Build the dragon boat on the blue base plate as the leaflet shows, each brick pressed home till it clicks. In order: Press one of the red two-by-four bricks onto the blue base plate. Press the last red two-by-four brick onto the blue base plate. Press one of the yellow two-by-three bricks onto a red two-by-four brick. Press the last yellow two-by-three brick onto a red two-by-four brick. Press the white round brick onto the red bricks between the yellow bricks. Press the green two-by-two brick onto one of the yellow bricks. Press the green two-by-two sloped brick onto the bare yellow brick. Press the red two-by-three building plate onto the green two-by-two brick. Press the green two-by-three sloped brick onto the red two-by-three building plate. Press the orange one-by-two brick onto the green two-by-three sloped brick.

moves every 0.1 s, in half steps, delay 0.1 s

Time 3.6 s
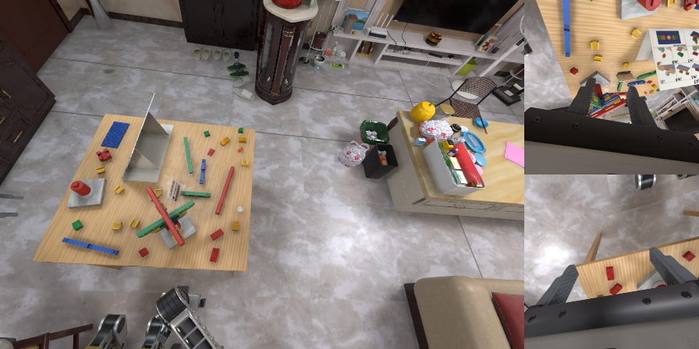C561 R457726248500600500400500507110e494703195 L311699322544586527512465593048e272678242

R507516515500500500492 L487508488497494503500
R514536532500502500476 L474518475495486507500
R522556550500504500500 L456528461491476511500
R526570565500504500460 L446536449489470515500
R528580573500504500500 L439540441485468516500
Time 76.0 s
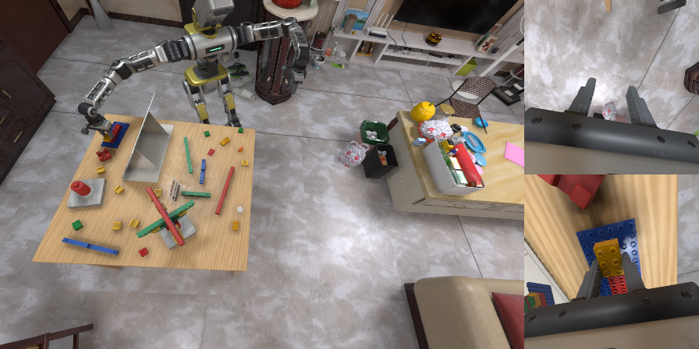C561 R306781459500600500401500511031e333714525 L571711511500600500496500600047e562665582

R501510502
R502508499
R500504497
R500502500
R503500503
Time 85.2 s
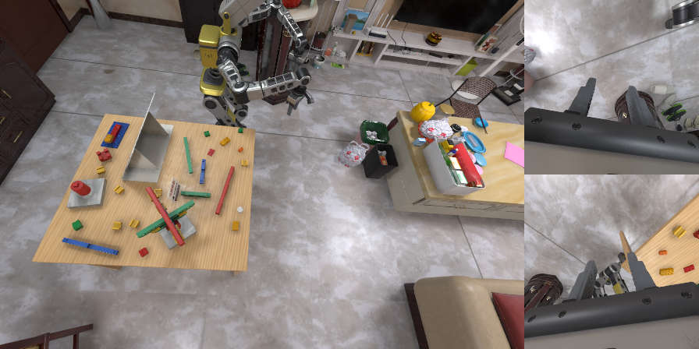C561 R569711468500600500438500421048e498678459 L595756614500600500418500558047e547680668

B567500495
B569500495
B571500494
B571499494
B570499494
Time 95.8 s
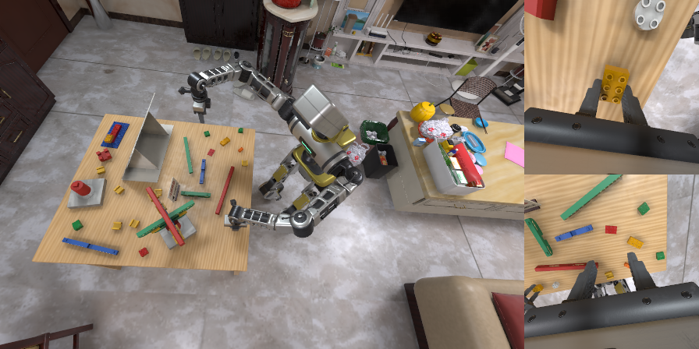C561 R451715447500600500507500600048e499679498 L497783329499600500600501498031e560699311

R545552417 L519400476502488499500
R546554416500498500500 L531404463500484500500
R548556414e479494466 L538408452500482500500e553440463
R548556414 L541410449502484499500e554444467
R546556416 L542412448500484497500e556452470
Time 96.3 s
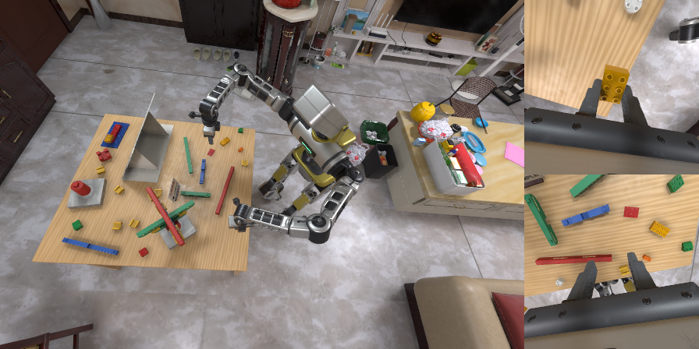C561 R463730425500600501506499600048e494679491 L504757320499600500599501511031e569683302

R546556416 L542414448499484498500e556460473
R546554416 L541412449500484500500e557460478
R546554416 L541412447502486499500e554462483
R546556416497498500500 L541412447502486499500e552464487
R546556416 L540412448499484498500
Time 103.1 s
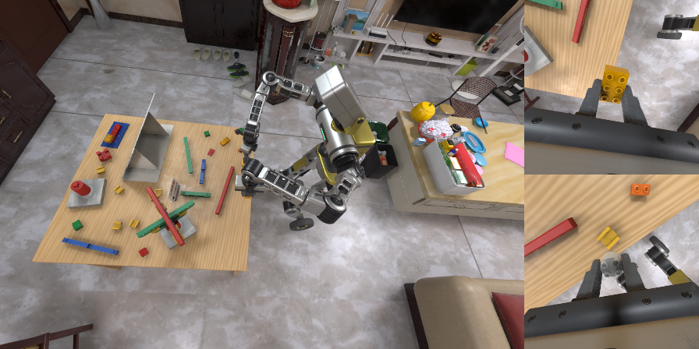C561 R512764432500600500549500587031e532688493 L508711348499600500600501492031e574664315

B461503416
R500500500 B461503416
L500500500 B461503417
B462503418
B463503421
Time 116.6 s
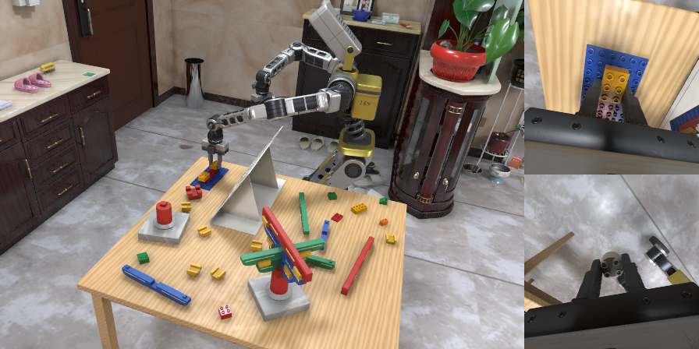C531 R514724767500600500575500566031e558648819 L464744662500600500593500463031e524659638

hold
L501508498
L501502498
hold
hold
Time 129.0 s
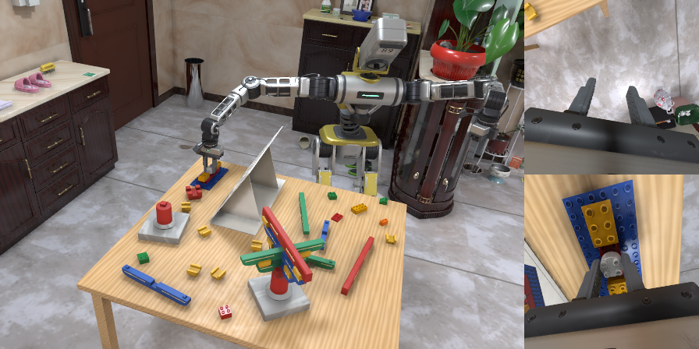C531 R459743650500600500407500537031e499662704 L709672590500600500579500562048e737628656

R502500501
R498500503e498492496
R499500502
R501502498
R501508498
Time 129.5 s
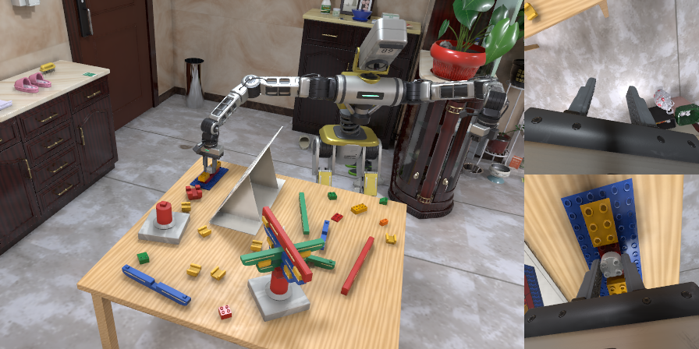C531 R459743651500600500407500537031e499660704 L709672590500600500579500562048e737628656

R500512500
R500516500
R500520500
Re498494492
hold
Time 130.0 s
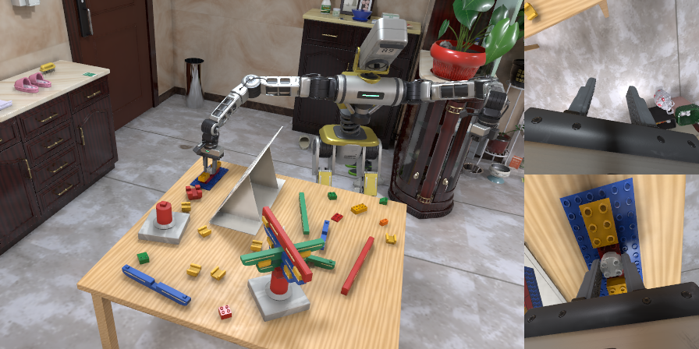C531 R459744650500600500407500537031e499660703 L709672590500600500579500562048e737628656

R500508500
R499502502
R499500502
R500500500
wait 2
R500500500
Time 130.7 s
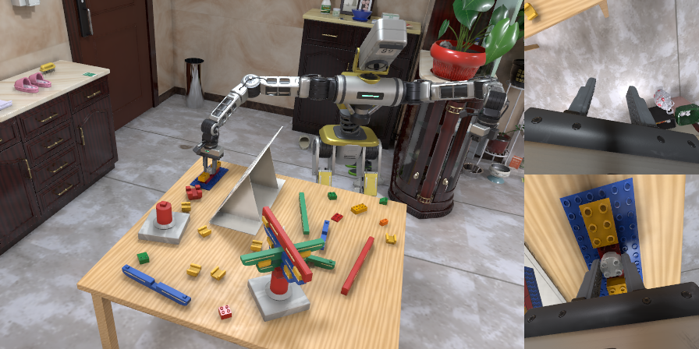C531 R459744651500600500407500537031e499659703 L709672590500600500579500562048e737629656

R500500500500500500518
hold
hold
hold
R500488500
R500468500
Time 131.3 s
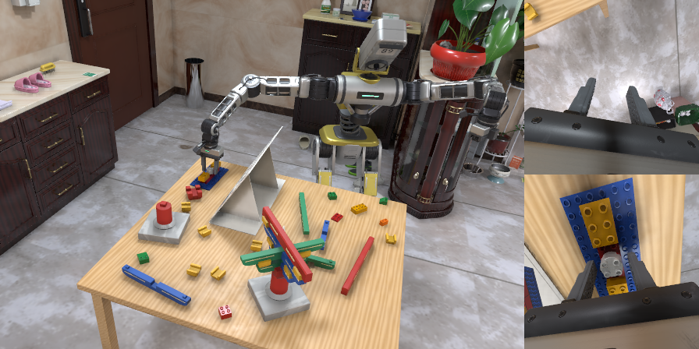C531 R459744651500600500407500537049e499659703 L709672590500600500579500562048e737629656

R514446497498500499500
R537428491496498499500
R553416485492494502500
R560412485492494502500e509504547
R563414484492494502500e509506537
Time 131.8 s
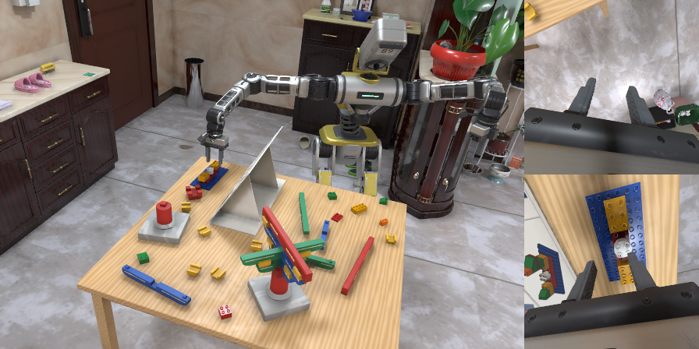C531 R465728649500600496406501535049e500659712 L709672590500600500579500562048e737629656

R567414482492494502500e509508530
R568416481492494502500
R570416482493492500500
R572418483494492498500
R573420481494492498500
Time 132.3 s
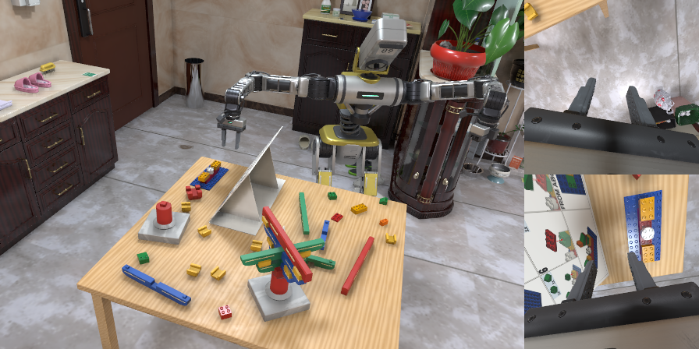C531 R483705644498599489404501529049e503660720 L709672590500600500579500562048e737628656

R575422481494492501500e494504479
R578424480494490501500
R581428479496490499500
R585434480497488498500
R591444479498488499500
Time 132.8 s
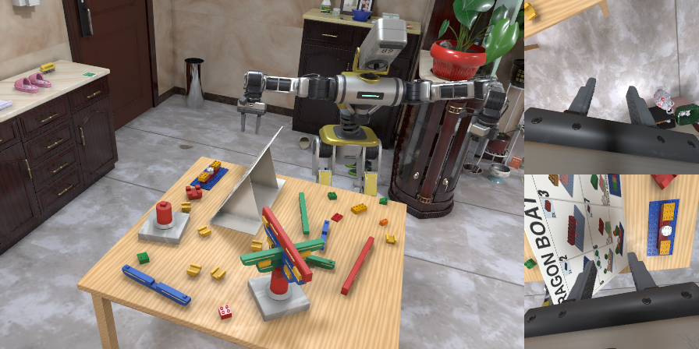C531 R503685639498599483402502522049e501660714 L709672590500600500579500562048e737628656

R597454481498488499500
R602470481501486498500
R604486481504484498500
R606506482506486499500
R606522482506486499500
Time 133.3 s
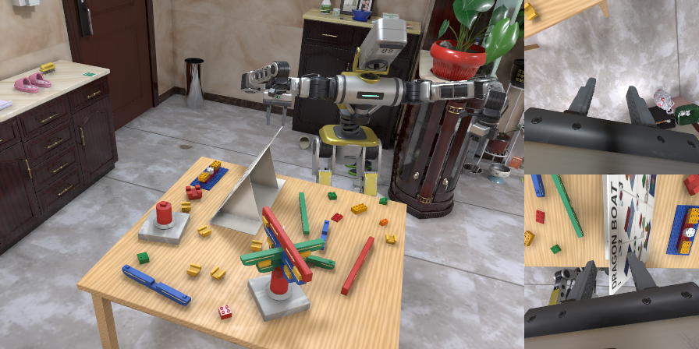C531 R529674634500599483400502510049e499655699 L709672590500600500579500562048e737628656

R600538483507486497500
R597550485507486497500
R593558487508488498500
R588562487507488500500
R585566487507490500500
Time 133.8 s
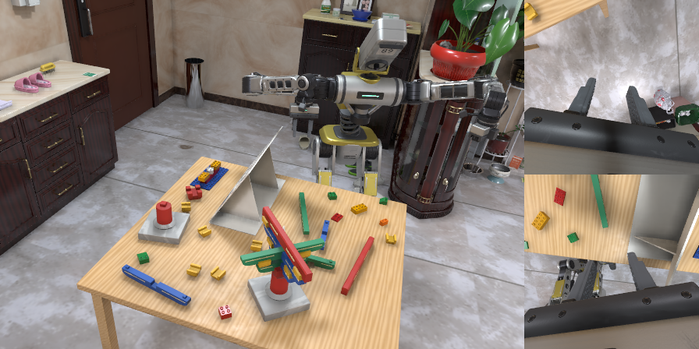C531 R555684630502599489400502498049e501651680 L709672590500600500579500562048e737628656

R584570489507490500500
R582572489506490502500
R582570489506490502500e545516417
R580570488504492501500e552516422
R577570489504492501500
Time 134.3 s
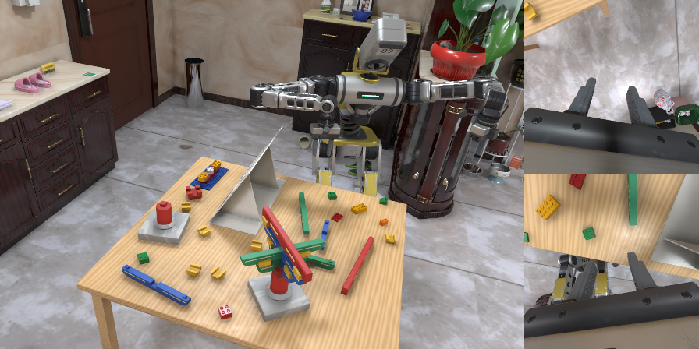C531 R578703627502600496401501488049e511654657 L709672590500600500579500562048e737628656

R567562489503494502500
R550546493503494502500
R531528497
hold
R503502499
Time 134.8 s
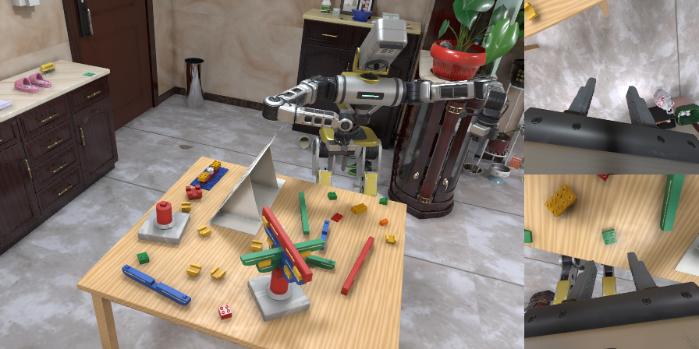C531 R593717624500600500401500483049e523660642 L709672590500600500579500562048e737628656

hold
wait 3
R498498499
hold
hold
hold
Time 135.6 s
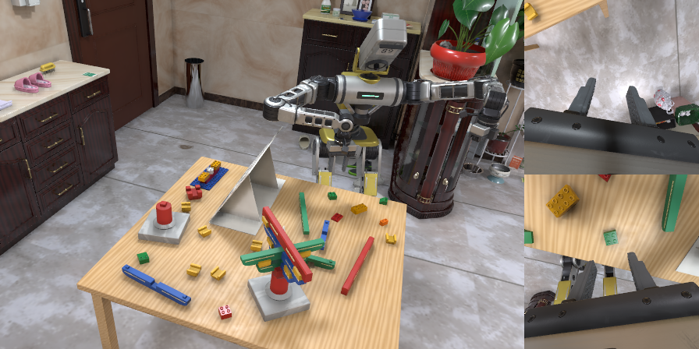C531 R593717624500600500401500483049e523660642 L709672590500600500579500562048e737628656

Re501486498
Re499466497
Re502454497 Le500500500
Re508450496
Re507450497
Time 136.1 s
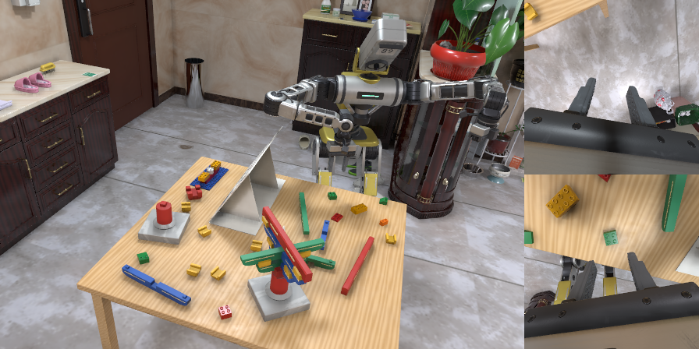C531 R593717624500600500401500483049e524654641 L709672590500600500579500562048e737629656

Re508448498
Re510446499
Re513450499
hold
hold
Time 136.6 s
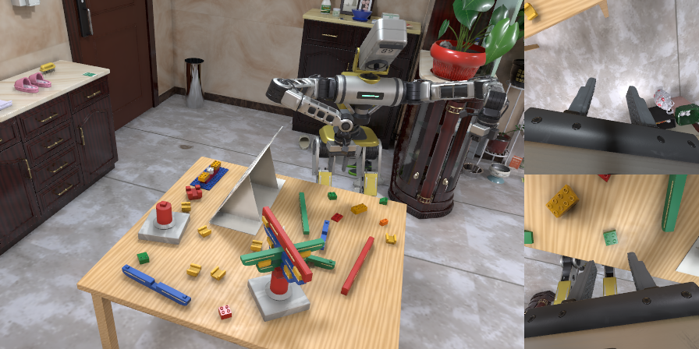C531 R593717624500600500401500483049e526640641 L709672590500600500579500562048e737628656

hold
R500516500e505502496
R500536500e508510491
R500560500
R501576498
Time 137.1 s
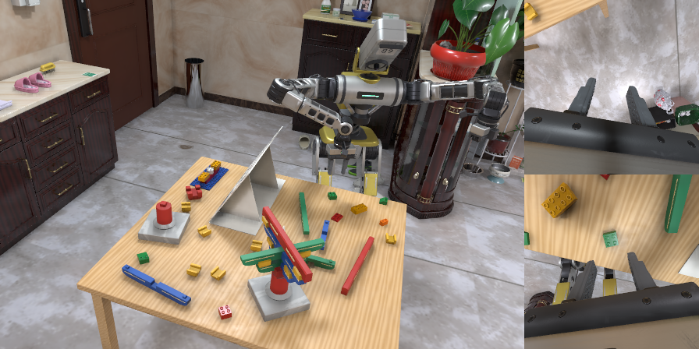C531 R593722624500600500402500483049e527640640 L709672590500600500579500562048e737628656

R501588498
R503588499501502498500
R502576501
R500562500500500500500e515530488
R500548500e515520488
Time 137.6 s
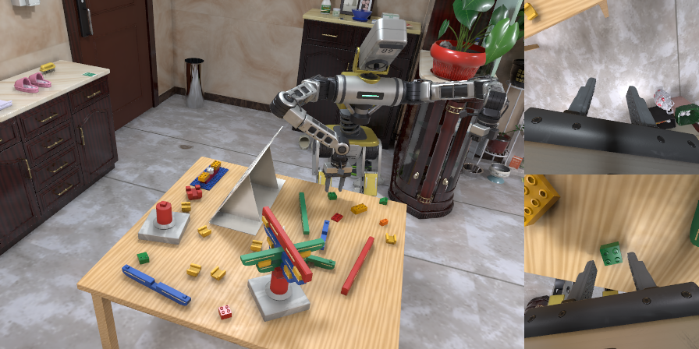C531 R594744624500600501401500484049e531652635 L709672590500600500579500562048e737628656

R500536500
R500520500
R500508500
hold
R500500500500500500460
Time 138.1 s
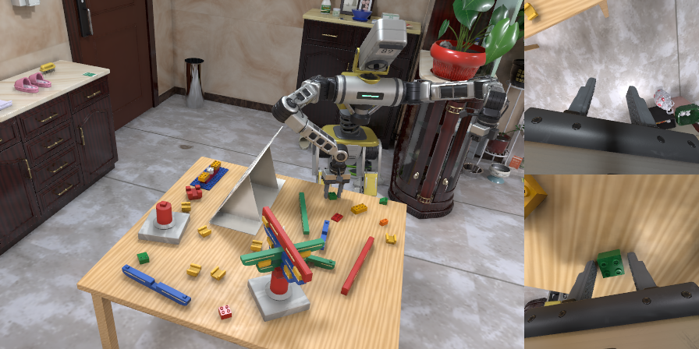C531 R594750624500600501401500483049e534656634 L709672590500600500579500562048e737629656

R500500500500500500460
R500498500500500500460
R500498500500500500490
R500496500500500500490
R500486500500500500490
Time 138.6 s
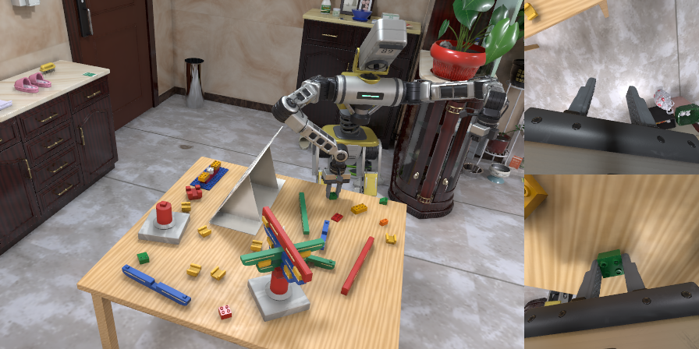C531 R594750624500600501401500483031e534656634 L709672590500600500579500562048e737629656

R501470498
R500450500
R500438500
R500446500
R500462500
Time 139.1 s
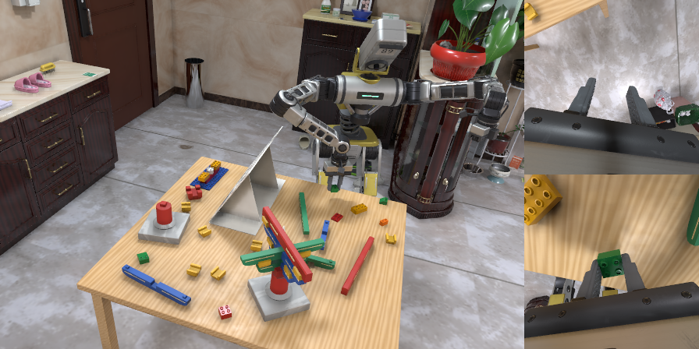C531 R594739624500600500401500483031e531651635 L709672590500600500579500562048e737629656

R500480500
hold
hold
hold
hold
R484484499500502500500
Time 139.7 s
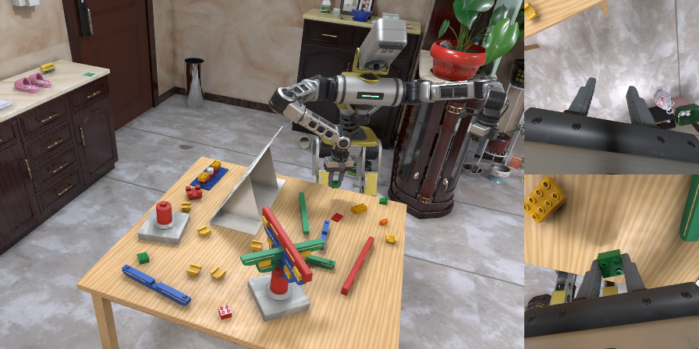C531 R594735624500600501401500483031e530648636 L709672590500600500579500562048e737629656

R466464497e467476528
R447442496500504500500e446466548
R434428494500506500500e435468565
R426418492500506500500e436472575
R423418492500506500500
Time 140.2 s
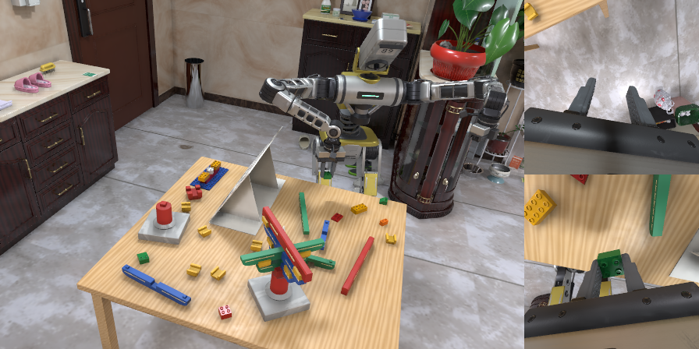C531 R581722623501600500401501487031e520643646 L709672590500600500579500562048e737628656

R423418492500506500500
R425418491500506500500
R423418489502508501500
R421418488502508501500
R420420487501508503500
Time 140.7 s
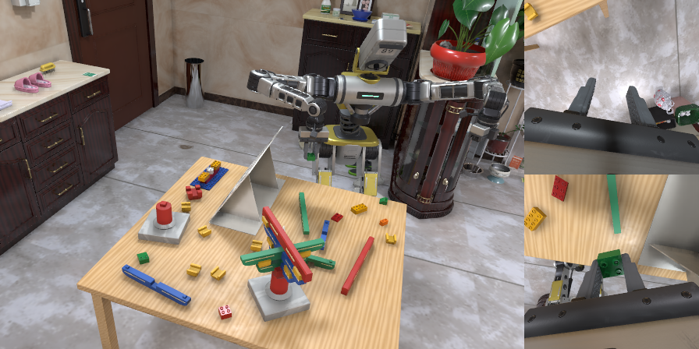C531 R561700621502600500400502493031e507641666 L709672590500600500579500562048e737629656

R420422487499508502500
R419424484500510500500
R416428482502510501500
R408434482501512503500
R404444482499514502500e497492515
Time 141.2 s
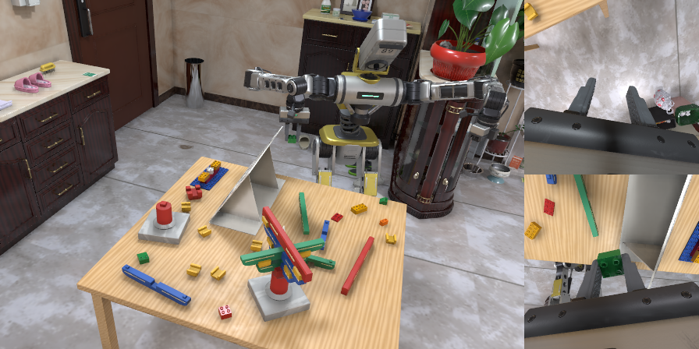C531 R540680617502600500400502501031e503643676 L709672590500600500579500562048e737629656

R397464485499516502500
R392486488501516503500
R391516497501516503500
R394540504501516503500
R403560512501514503500
